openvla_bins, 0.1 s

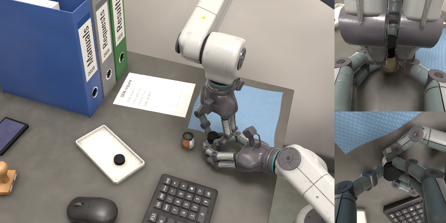R 113 55 933, -1 72 69, 74 48 -48, 14, tips 0 -17 144, 12 11 146, -12 18 146. L 115 82 953, -74 -17 65, 63 -53 57, 23, tips 0 20 145, 12 -19 146, -12 -21 147. Camera 740, 2 -72 -69

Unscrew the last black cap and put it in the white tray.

128 128 128 128 120 120 1 128 128 128 128 129 129 128 127 128 128 128 128 128 128 128 15 128 128 128 128 128 128 128 128 128
